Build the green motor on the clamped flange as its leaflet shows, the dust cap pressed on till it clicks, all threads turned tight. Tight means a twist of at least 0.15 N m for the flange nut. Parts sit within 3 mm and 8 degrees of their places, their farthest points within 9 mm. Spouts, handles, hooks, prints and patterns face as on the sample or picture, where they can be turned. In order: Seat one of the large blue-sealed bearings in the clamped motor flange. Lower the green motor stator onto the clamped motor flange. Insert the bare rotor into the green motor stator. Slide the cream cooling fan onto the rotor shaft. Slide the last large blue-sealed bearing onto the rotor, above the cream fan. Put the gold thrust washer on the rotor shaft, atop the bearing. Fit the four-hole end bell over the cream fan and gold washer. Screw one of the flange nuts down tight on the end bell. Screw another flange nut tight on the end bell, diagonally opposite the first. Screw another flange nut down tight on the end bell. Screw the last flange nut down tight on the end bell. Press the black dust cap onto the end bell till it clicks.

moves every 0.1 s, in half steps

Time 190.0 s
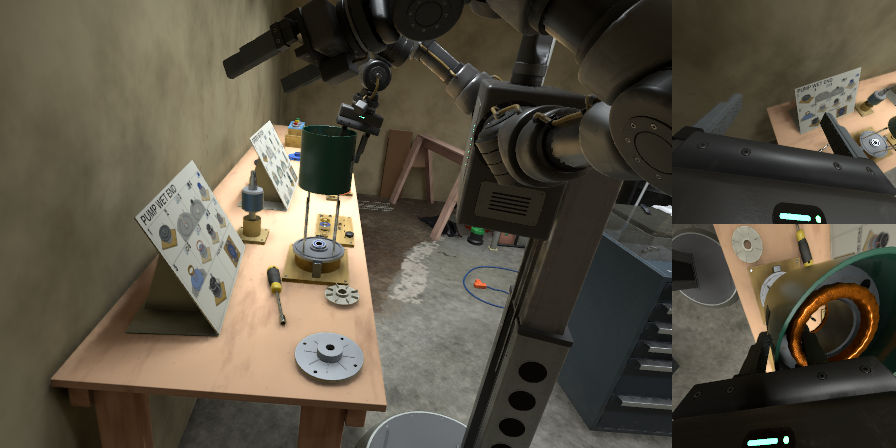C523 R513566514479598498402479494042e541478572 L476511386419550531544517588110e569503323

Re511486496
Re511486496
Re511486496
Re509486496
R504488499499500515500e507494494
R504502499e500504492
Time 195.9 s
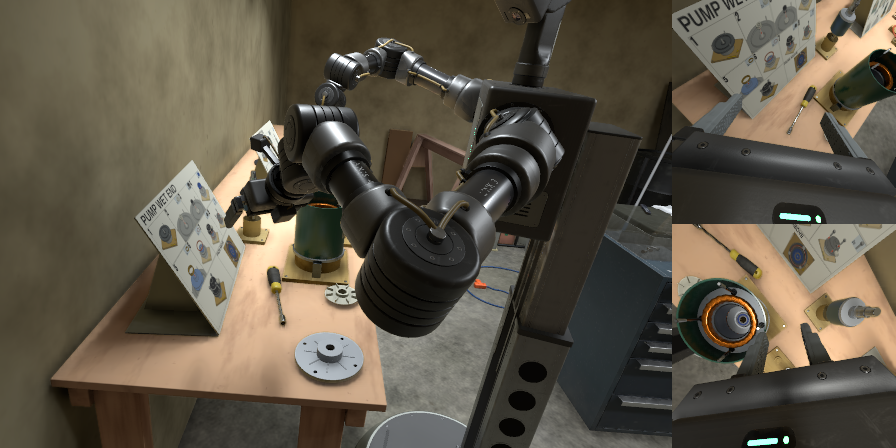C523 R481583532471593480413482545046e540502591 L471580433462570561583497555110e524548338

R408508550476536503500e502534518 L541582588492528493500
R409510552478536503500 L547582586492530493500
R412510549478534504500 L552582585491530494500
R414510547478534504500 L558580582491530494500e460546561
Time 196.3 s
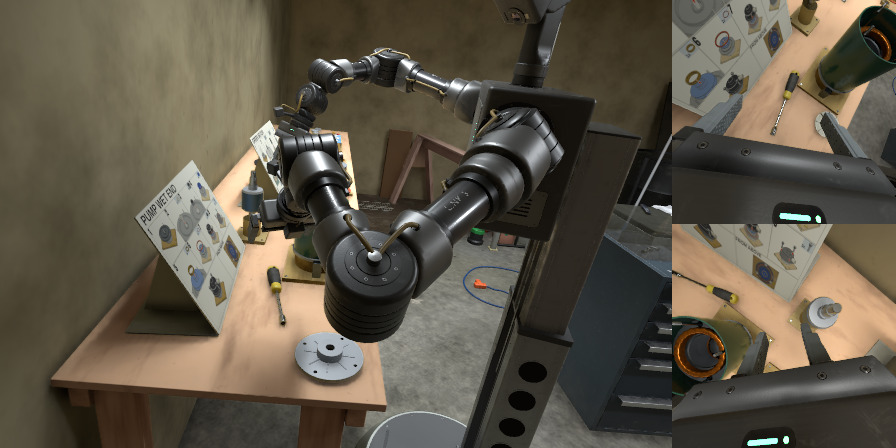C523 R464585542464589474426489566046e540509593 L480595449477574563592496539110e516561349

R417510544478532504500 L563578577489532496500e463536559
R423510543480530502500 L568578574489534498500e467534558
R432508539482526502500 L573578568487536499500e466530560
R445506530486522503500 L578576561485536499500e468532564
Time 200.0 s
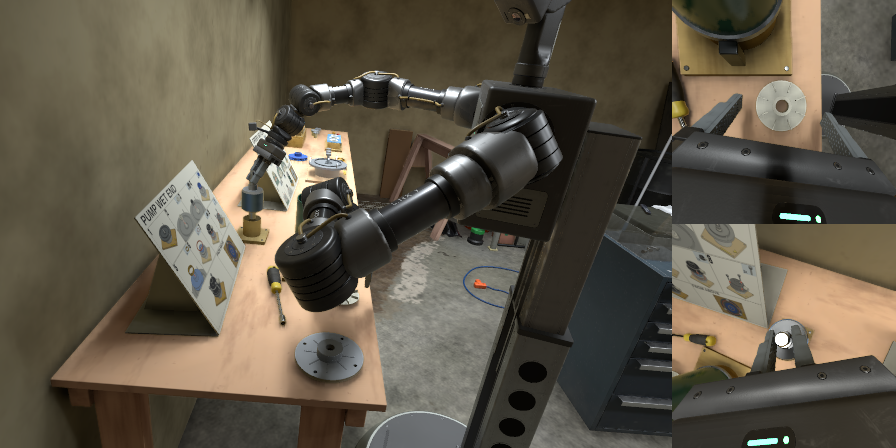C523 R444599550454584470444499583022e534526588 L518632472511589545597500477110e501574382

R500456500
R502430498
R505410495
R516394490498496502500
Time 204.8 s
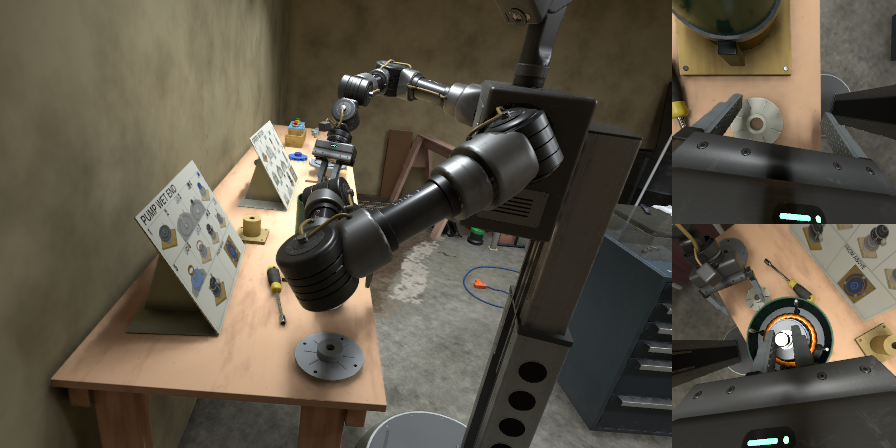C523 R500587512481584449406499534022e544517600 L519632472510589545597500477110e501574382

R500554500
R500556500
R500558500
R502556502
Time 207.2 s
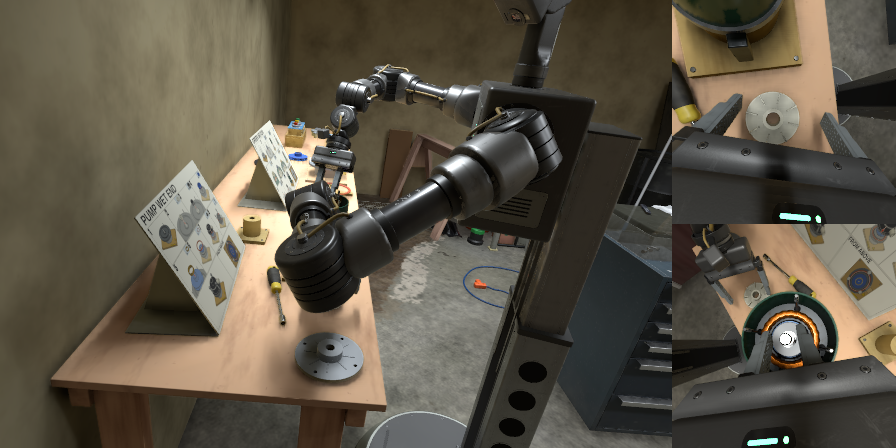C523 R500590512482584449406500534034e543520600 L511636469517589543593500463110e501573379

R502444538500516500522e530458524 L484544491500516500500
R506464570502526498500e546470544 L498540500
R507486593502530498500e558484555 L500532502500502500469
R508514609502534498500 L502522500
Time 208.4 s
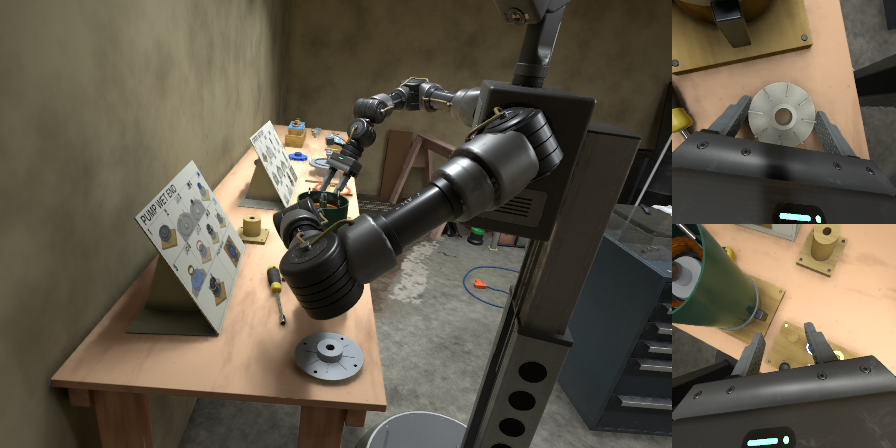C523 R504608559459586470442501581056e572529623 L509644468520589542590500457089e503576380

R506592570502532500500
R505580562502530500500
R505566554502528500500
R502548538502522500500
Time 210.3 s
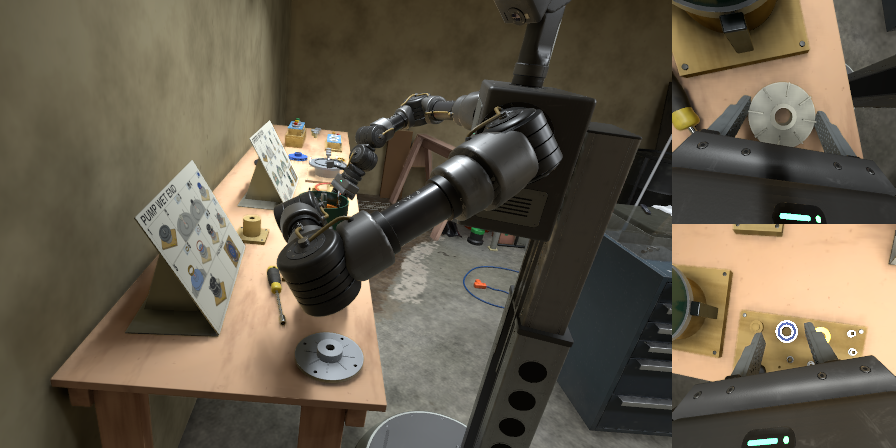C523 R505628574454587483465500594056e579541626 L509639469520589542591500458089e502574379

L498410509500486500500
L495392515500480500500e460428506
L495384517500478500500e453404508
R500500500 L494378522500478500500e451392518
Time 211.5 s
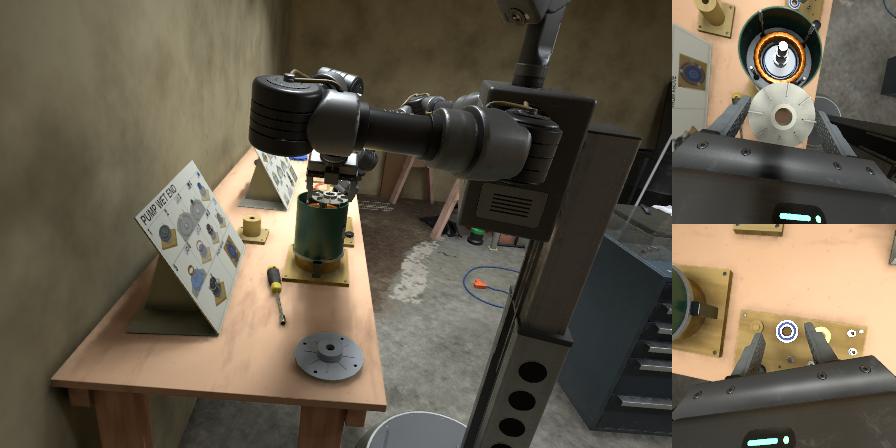C523 R505628574454587483465500594056e579541626 L504584493501589546600500499089e484524401

L479494615500478500500
L481504606500480500500
L484504589502482502500
L487504566502488502500
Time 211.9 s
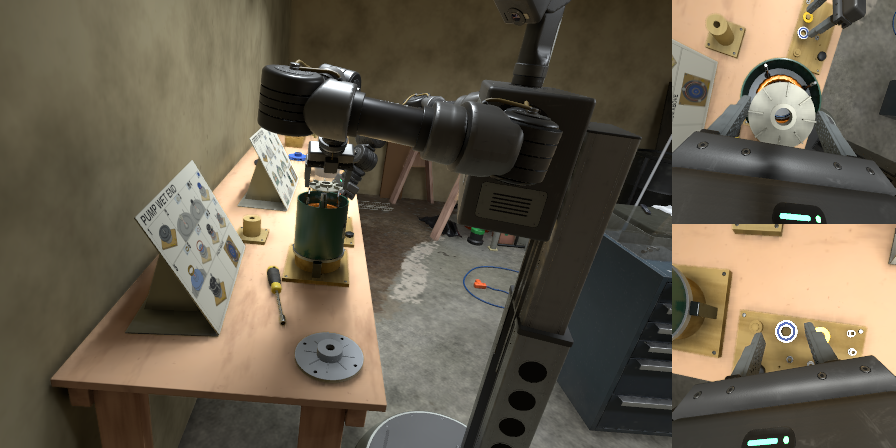C523 R505628574454587483465500594056e579541626 L501584512495589546599500511089e483521422

L491504543502490500500
L495502524
hold
hold
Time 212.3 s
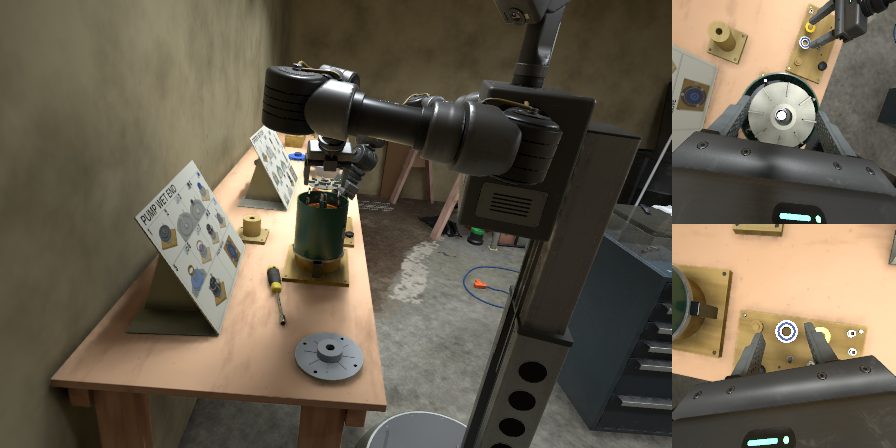C523 R505628574454587483465500594056e579541625 L500584516494589546599499514089e484521427

hold
hold
L502514500
L502528498498500502500
L502536498
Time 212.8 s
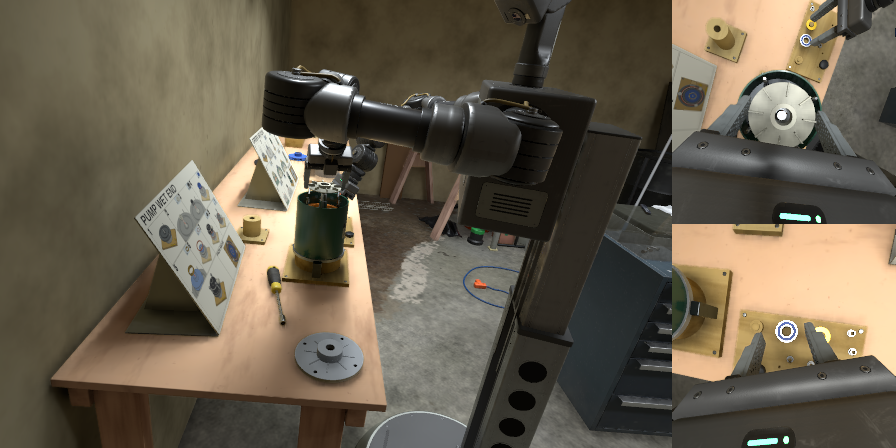C523 R505628574454587483465500594056e579541626 L501588516493589546599500514089e484523428

L500532500
L500530500
L502530500
L502528498500500498500
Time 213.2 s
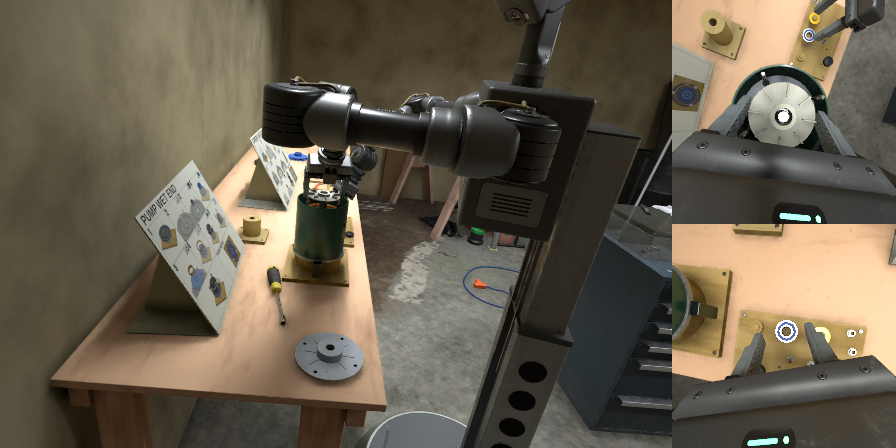C523 R505628574454587483465500594056e579541626 L501593516493589545599500514089e484527428

L500526500
L500530498
L500536498498500498500
L500536498
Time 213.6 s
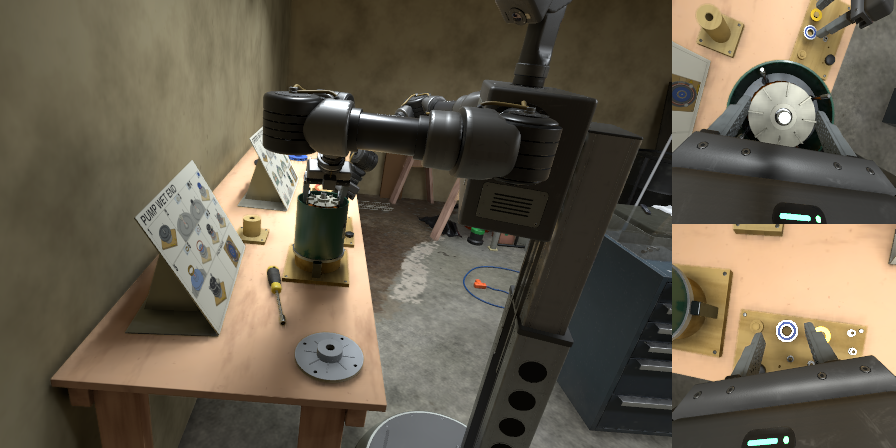C523 R505628574454587483465500594056e579541626 L501597516494589546599500514089e484531428

L500534498495500497500
hold
hold
hold
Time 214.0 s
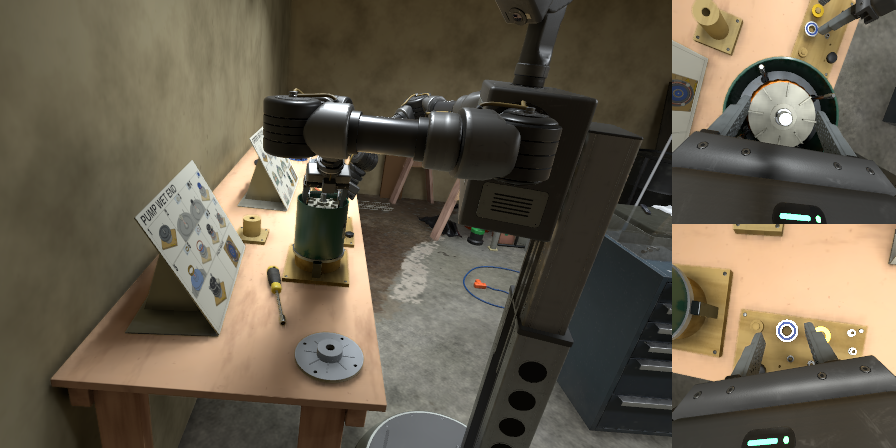C523 R505628574454587483465500594056e579541626 L501599516494589545599499514089e484532428

hold
L500522498
L500530498
L502538498
L500544498495500497500
hold
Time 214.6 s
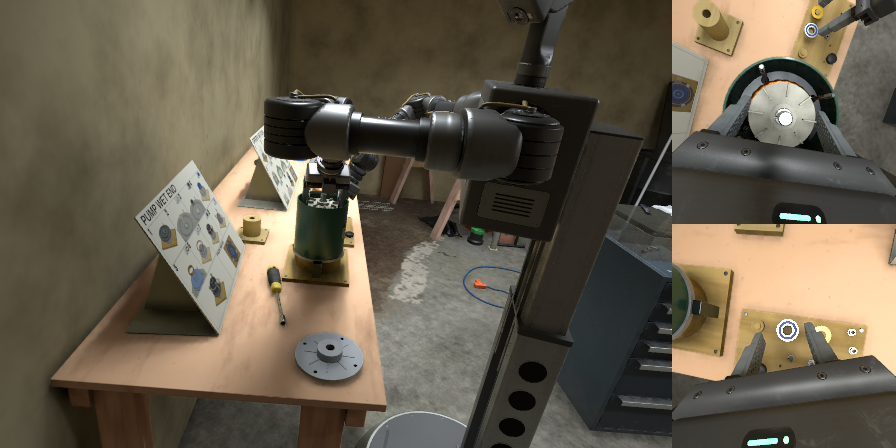C523 R506627574453587483465500594056e579541625 L501599516494589546599500514089e484533428

hold
hold
L500524498496500499500
L500506500498500500510
L500502500
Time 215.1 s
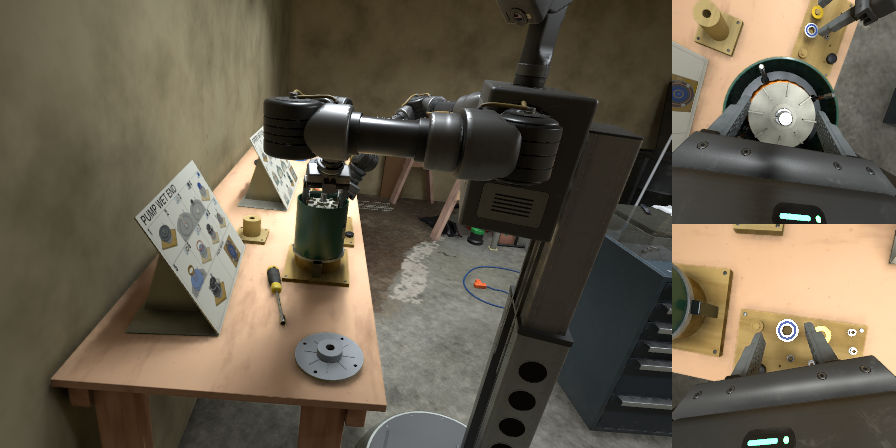C523 R506628574454587483465500594056e579541625 L501599516494589546599500514089e484533428

hold
L502498500500500500500
hold
hold
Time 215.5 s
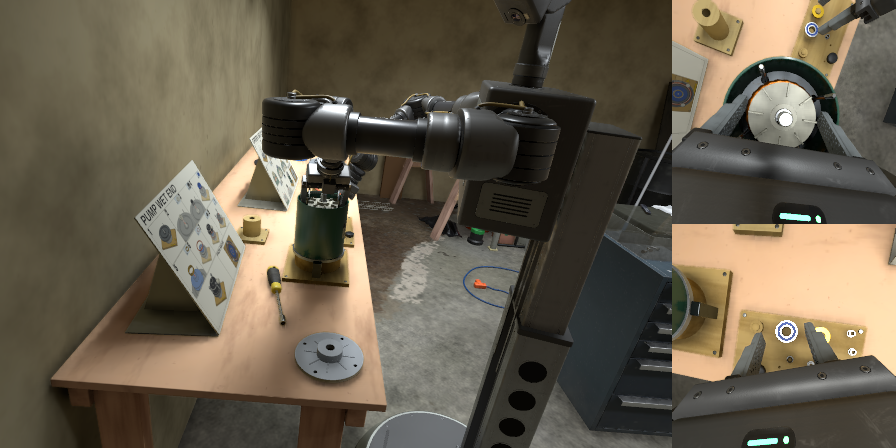C523 R505628574454587483465500594056e579541626 L501599516494589545599500514099e484533428

hold
hold
hold
R493518497500502500500 L500478500
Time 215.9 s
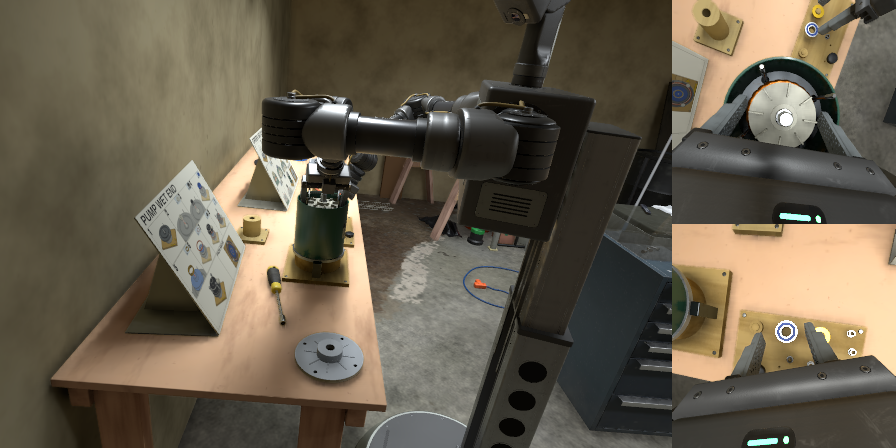C523 R505628574454587483465500594056e579541626 L501599516494589545599500514099e484533428

R487538495e481518490 L502456500
R484550493e477522486 L500434498
R487548495e481522488 L501432494500502500500
R493542497e492526491 L501438473
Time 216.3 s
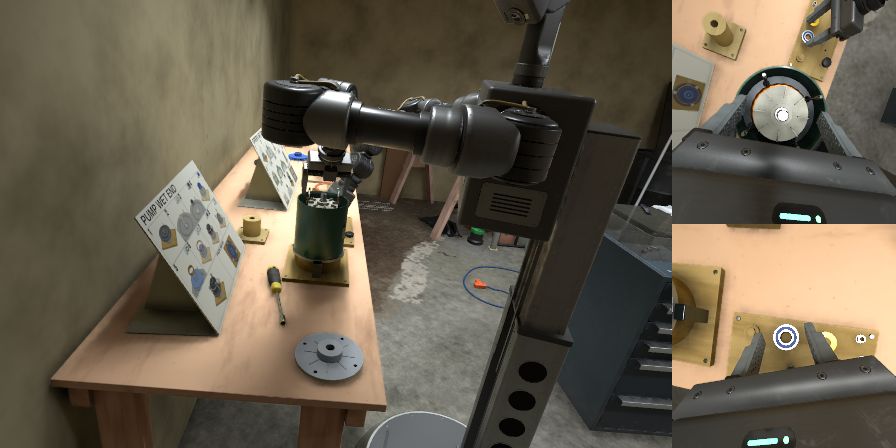C523 R503635573454587483466500594056e575545623 L501589516494589546599500514099e484525427

R500534498500500502473e496524493 L508454449500504500475
R502522500 L509480416500506500500
L513504397500508500500e498500402
L513528385
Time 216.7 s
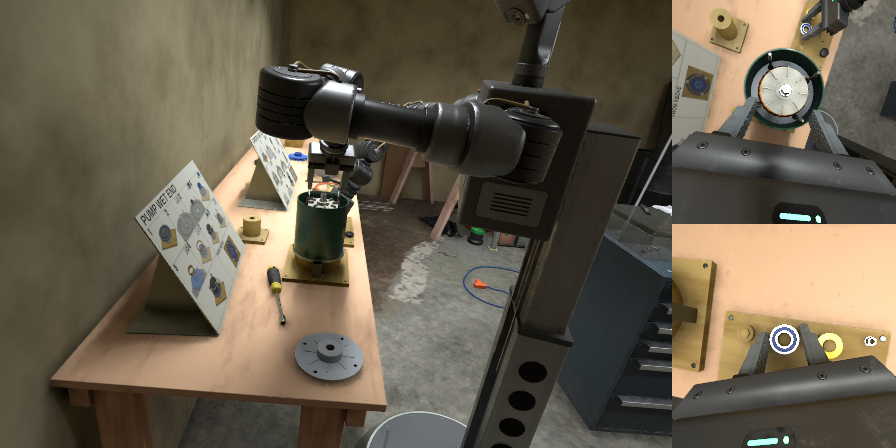C523 R503640573453587483466500594039e575548622 L502584503495589546599500511074e483521415

L514542383500506500500
L515552385498508500500
L513556387498508500500
L513560387498508498500
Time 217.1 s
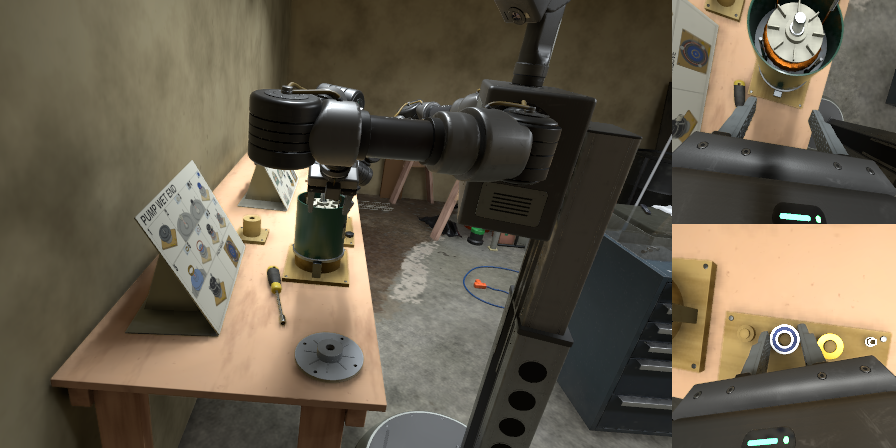C523 R502640573453587483466500594039e575548622 L504591484496589546600501507074e485529393

L513560387500508498500
L513562387500508500500
L514564389500506500500
L514564391500506500500e577536378
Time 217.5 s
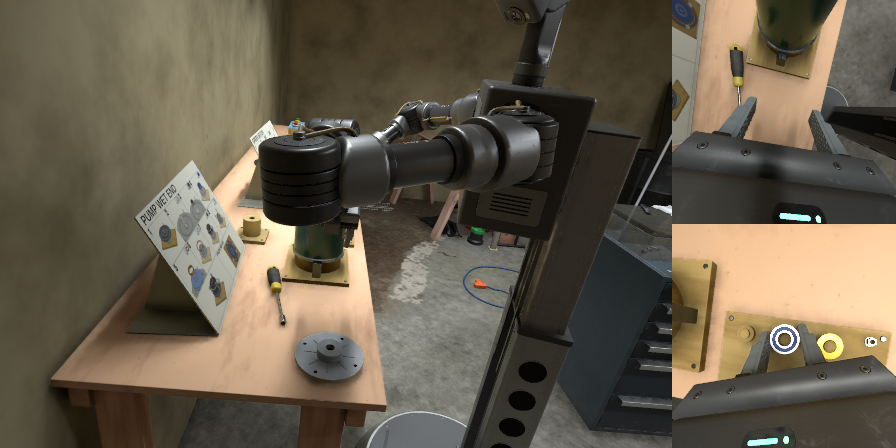C523 R502640573453587483466500594039e575548622 L506603462499589546600500502074e495539369

L514564391498506500500
L514562391498508500500
L514562391500508500500
L512562391500508500500
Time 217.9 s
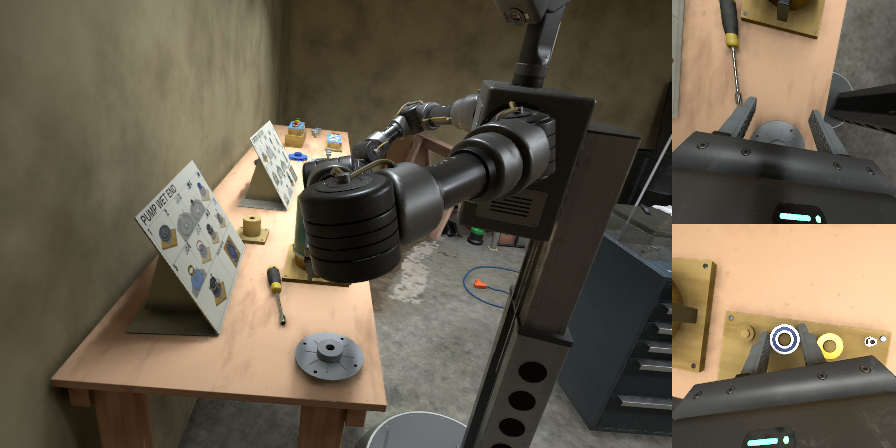C523 R502640573453587483466500594039e575548622 L508615442501589545600500497074e511543348

L512560391500506500500
L512552401500506500500
L509544416500506500500
L508532439
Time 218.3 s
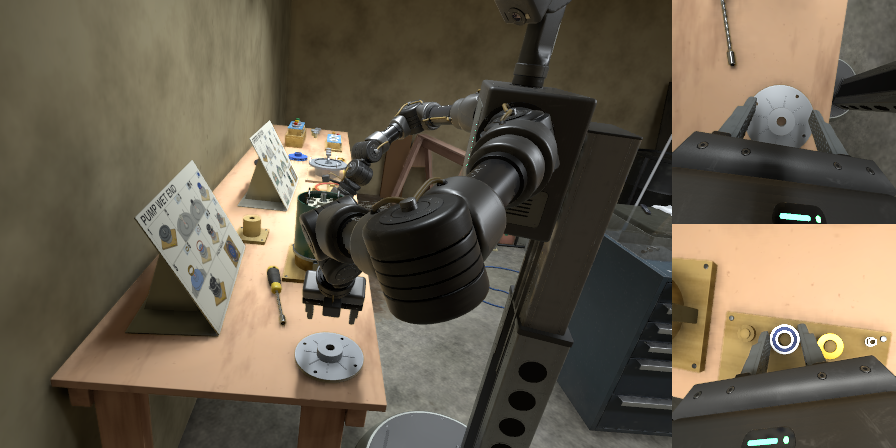C523 R502640573453587483466500594039e575548622 L510625422503589546600500493074e527542335

L506524458
L502512479
L500506492
L500500500
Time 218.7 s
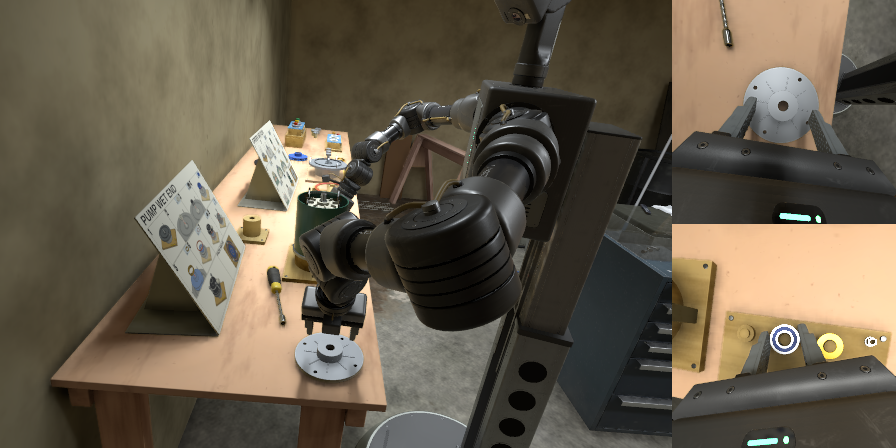C523 R502640573453587483466500594039e575548622 L511629415503589546600500492074e531541332

hold
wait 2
R500478500
R499456496500496500500
R499432486500488500500
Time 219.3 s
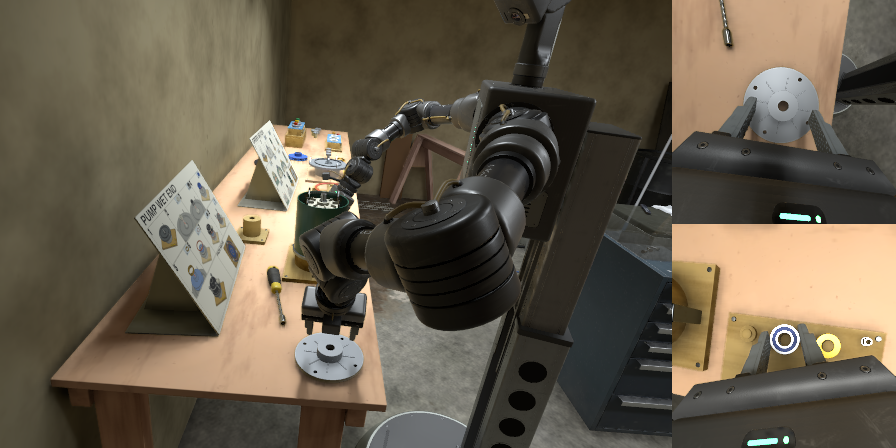C523 R502637573453587483466500594039e575546623 L511629415503589545600500492074e531541332

R500418471500478498500
R499406455500470498500
R498400443500468500500
R499400435500466500500
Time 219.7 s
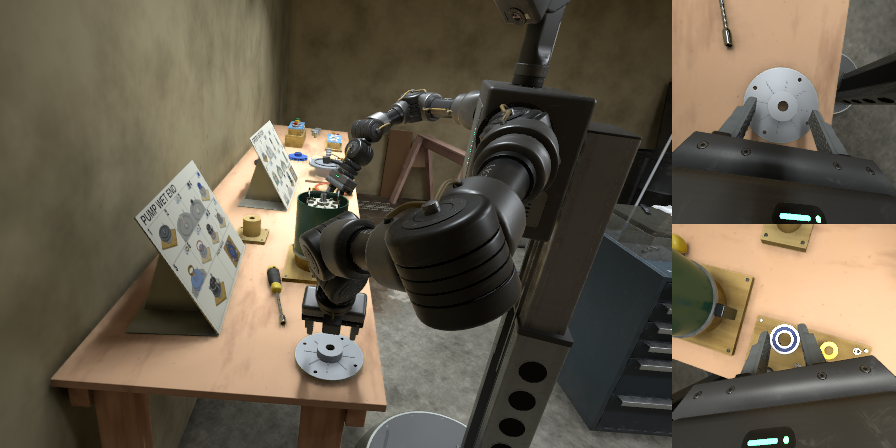C523 R502620566457587476450500587039e574537624 L511629415503589545600500492074e531541332

R498400431500466500500e467438487
R498402431500464500500e463434481 Le500500500
R497402429500464500500
R499406425500464500500
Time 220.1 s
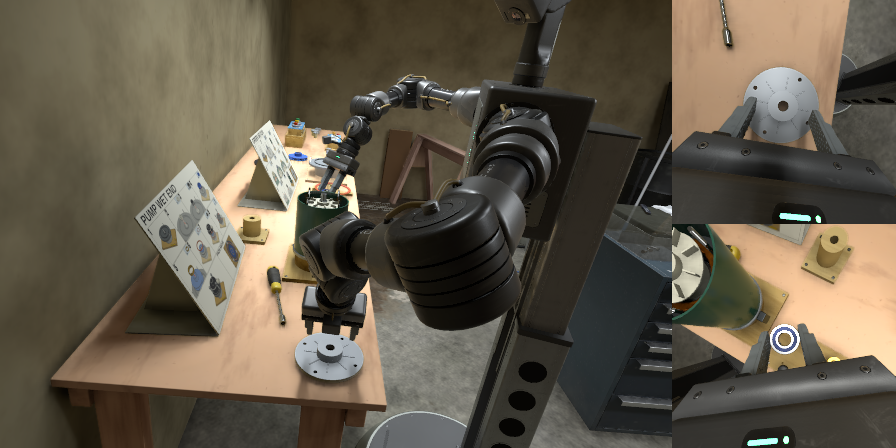C523 R502604555462587468434499576039e567525621 L511629415503589545600500492074e531541332

R497412419500466498500
R499426408500466498500
R497440398500466500500
R498462390498466500500e435470442
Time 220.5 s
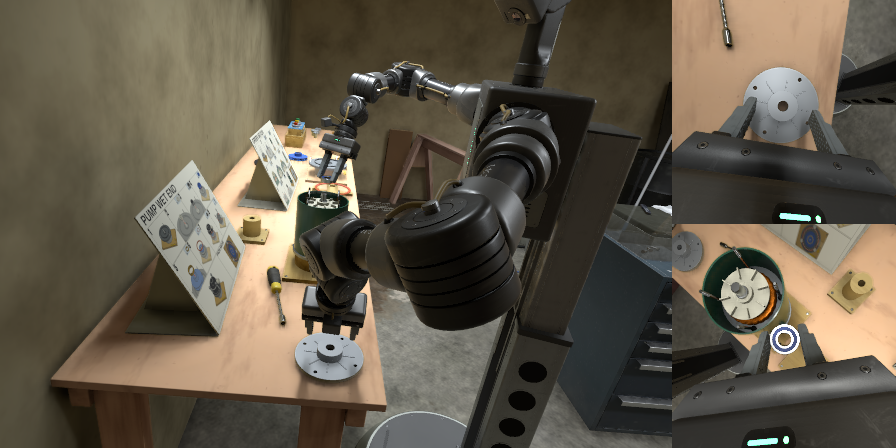C523 R501587537472587459418500557039e558516613 L511629415503589545600500492074e531541332

R496480391498468500500e431482433
R496498401498472500500e438492437
R497506417500476500500
R500508439500482500500
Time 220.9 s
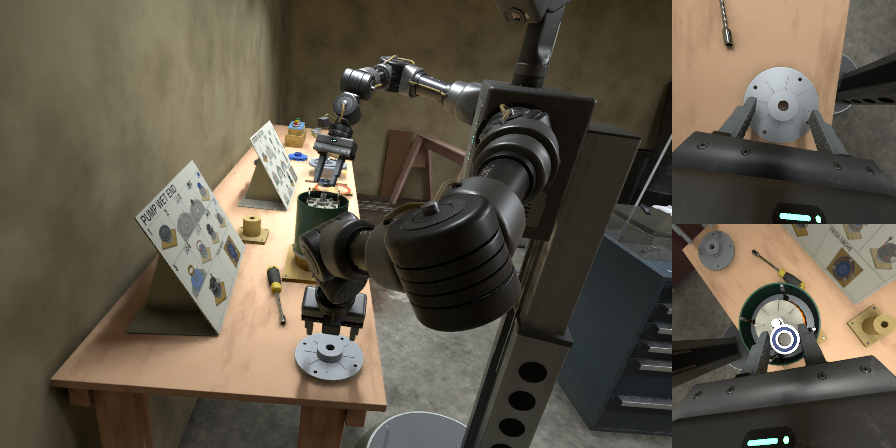C523 R500586518480587454408500540039e545513602 L511629415503589545600500492074e531541332

R501506457500488500500
R501502477498494500500
R500500492
hold
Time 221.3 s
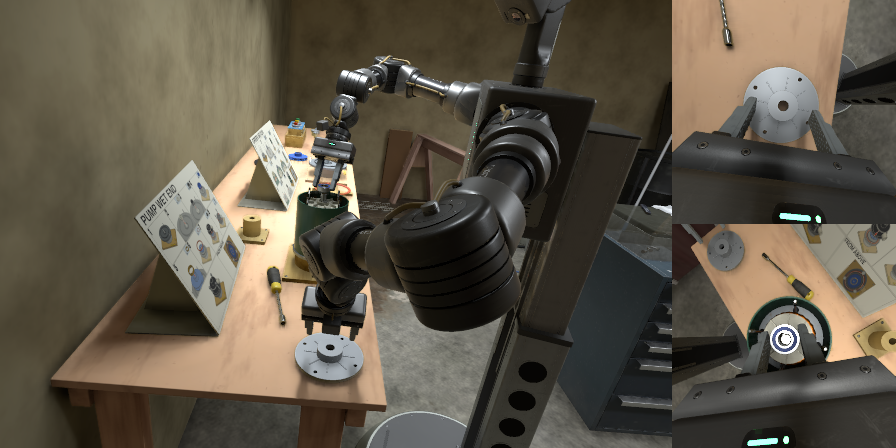C523 R500586512483587453406500535039e542514598 L511629415503589545600500492074e531541332

hold
hold
hold
R500510500502498500500
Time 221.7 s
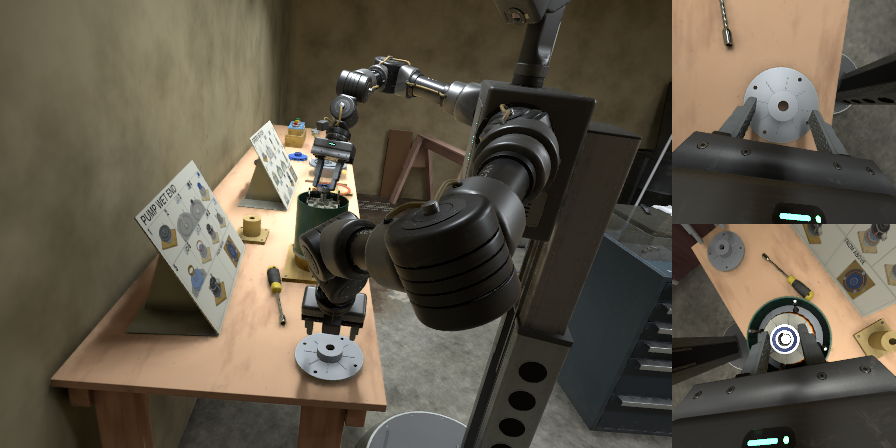C523 R500586512482586453406500535039e542514598 L511629415503589545600500492074e531541332

R502520502
R502528502
R500526502 L500500500
R500524502
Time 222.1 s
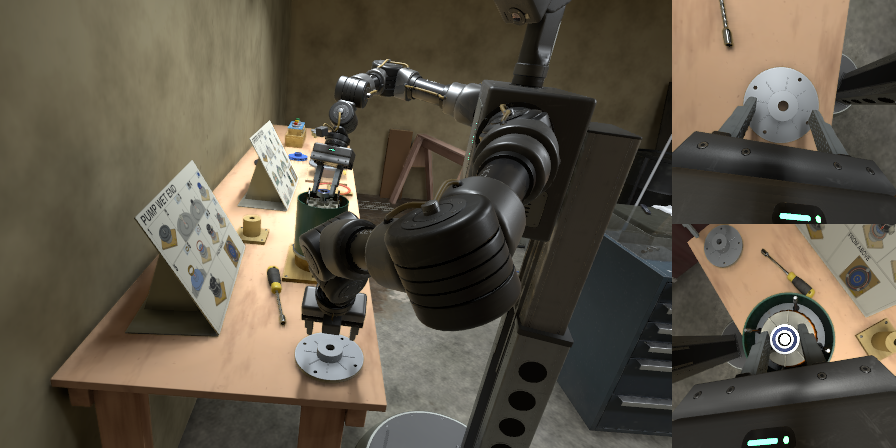C523 R500590512483587453406500534039e541517597 L511629415503589545600500492074e531541332

R502524502502500500500
R500532502
R500538502504500497500
R500544502503500495500
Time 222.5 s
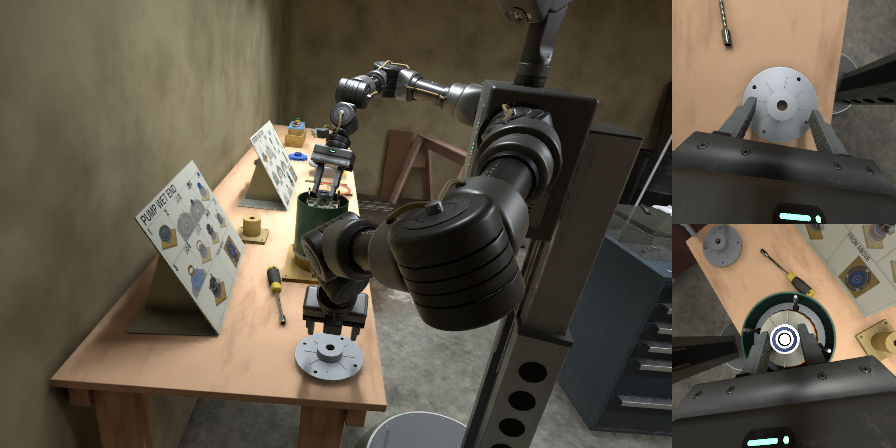C523 R500591512482586453406499534039e541518598 L511629415503589545600501492074e531541332

R500546502505500495500
R500544502
hold
R500534502
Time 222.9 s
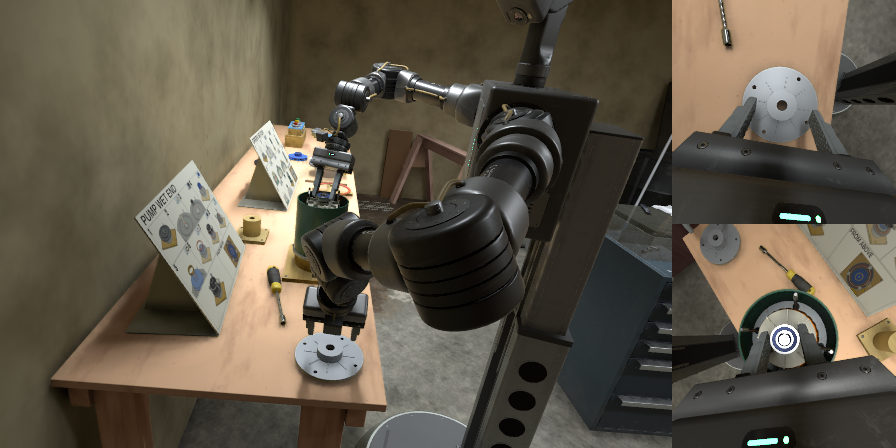C523 R500593512482587454406499534039e541519597 L512629415503589545600501492074e531541332

hold
hold
R500538502
R500546502
R500546502505500495500
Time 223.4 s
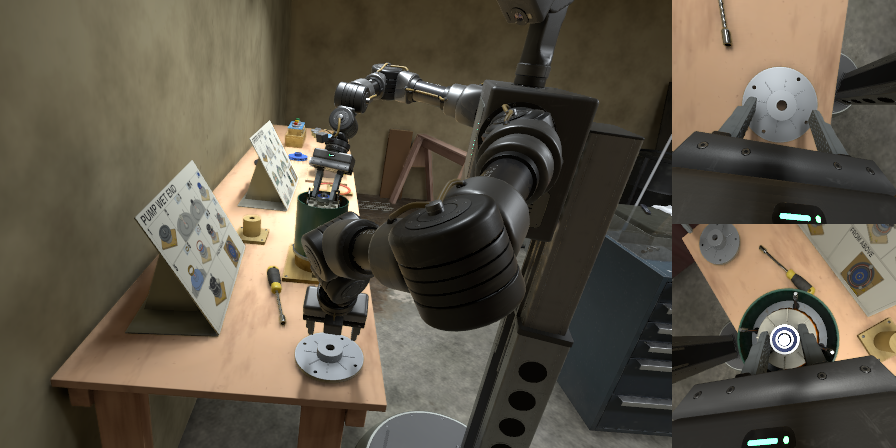C523 R500594512482587453406499534039e541520597 L512629415503589546600501492074e531541332

hold
hold
hold
hold
R500520502502500498500
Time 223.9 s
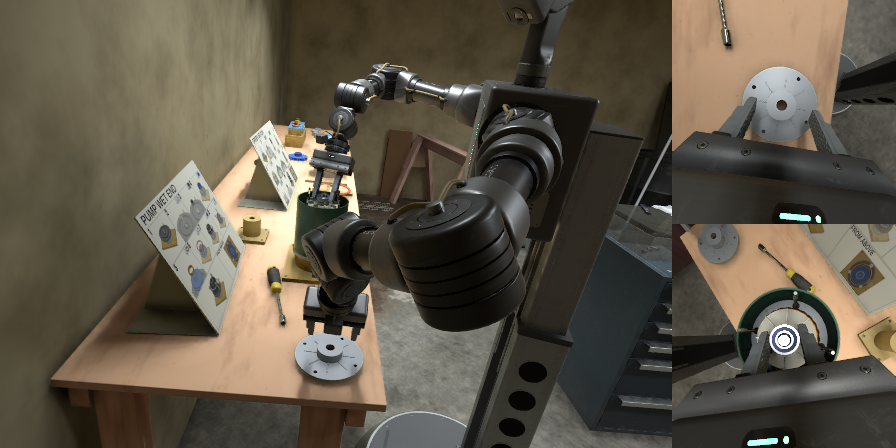C523 R500595512482587454406499534039e540520597 L512629415503589546600501492074e531541332

R500506502498500498512
R500502502
hold
hold
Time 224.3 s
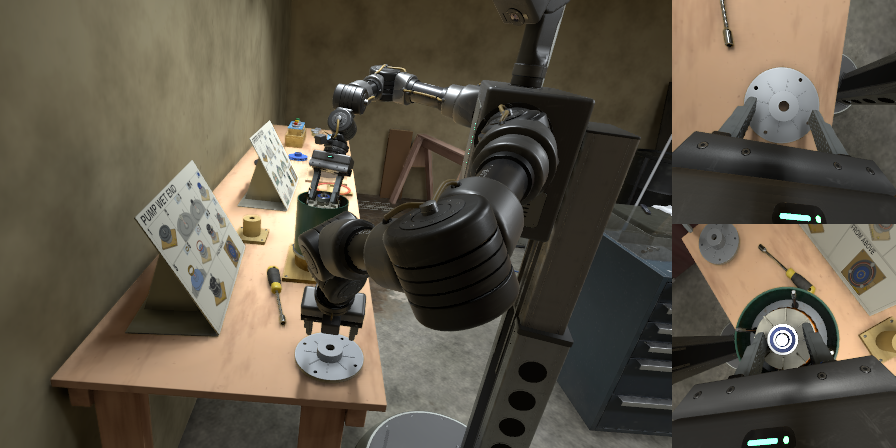C523 R500595512483587453406500534051e541521598 L511629415503589545600500492074e531541332

hold
hold
hold
hold
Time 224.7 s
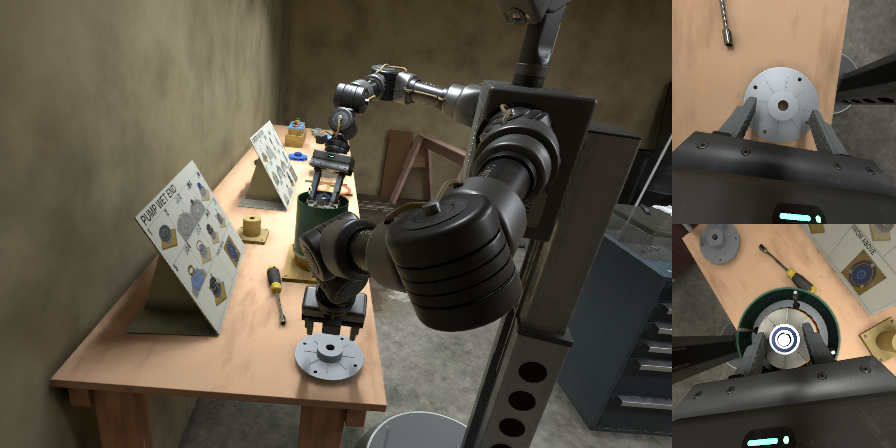C523 R500595512483587453406500534051e541520597 L511629415503589545600500492074e531541332

hold
hold
hold
R500480500
